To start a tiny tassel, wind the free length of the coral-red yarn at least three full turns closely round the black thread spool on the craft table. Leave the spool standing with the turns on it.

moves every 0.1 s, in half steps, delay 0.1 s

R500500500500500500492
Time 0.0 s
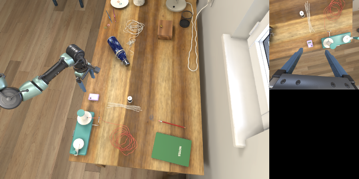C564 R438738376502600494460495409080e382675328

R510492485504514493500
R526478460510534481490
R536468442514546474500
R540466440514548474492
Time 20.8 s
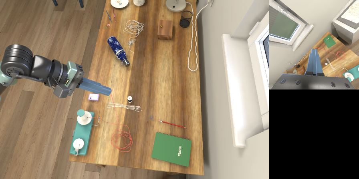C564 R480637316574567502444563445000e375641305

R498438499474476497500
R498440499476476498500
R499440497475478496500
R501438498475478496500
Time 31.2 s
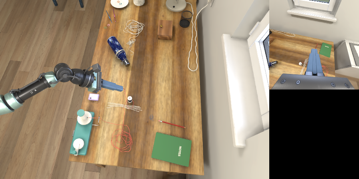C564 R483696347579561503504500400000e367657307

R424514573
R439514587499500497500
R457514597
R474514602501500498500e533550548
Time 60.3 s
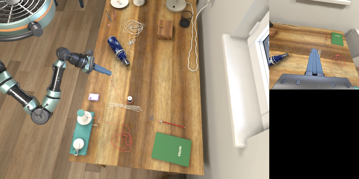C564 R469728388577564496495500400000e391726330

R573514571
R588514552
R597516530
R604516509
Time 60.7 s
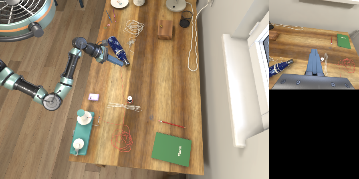C564 R488731402576565494493500400000e404718346

R603514483
R597514459
R586514437
R571514420
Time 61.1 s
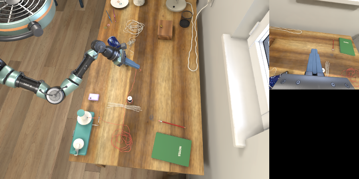C564 R507734397576565494493500400000e408714349

R550514404
R529514395
R504516393
R480516398
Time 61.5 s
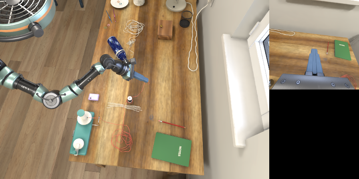C564 R516738374576565495493500400000e404715340

R457516406
R437516418
R421514437
R407516457
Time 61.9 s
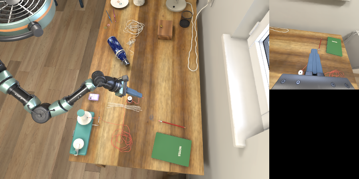C564 R503741356577564495493500400000e390723326

R400516480e423556474
R397516501
R402516526499502502500
R410518549
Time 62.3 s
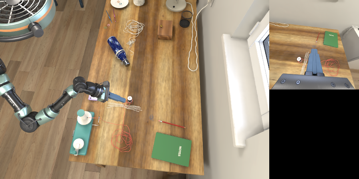C564 R481745355577564495493500400000e373735323

R424518568
R441518584
R461518597
R481516601
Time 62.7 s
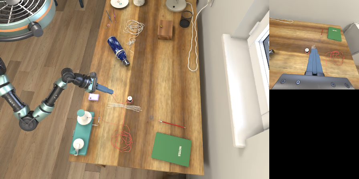C564 R467748373576564494493500400000e372741328

R501514587e541508545
R511512567
R514508546
R514504533
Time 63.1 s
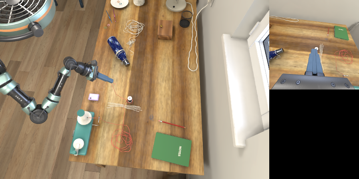C564 R468751388576565494492500400000e380742337

R509502516
hold
hold
hold
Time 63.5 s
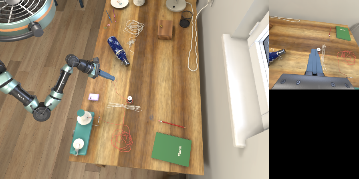C564 R470751391576565494492500400000e382741338

hold
hold
hold
hold
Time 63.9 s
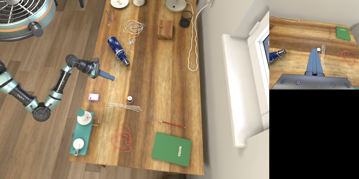C564 R470751391576565494493500400000e382741338

hold
hold
hold
hold
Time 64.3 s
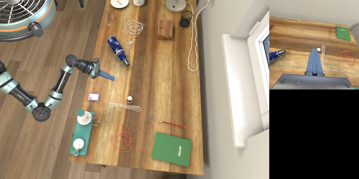C564 R470751391576565494493500400000e382741338

hold
hold
hold
hold
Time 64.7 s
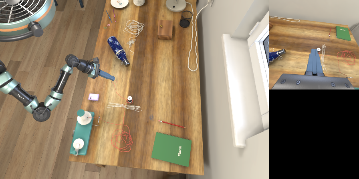C564 R470751391576565494493500400000e382741338

hold
R530506532500502500500
R564512562500506500500
R585516562500508500500
R593514542502508501500
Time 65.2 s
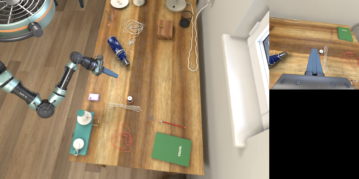C564 R479753399576565492490500401000e393736347

R599512515502508501500
R601512493500508500500
R596514470500506500500
R588514450502506501500
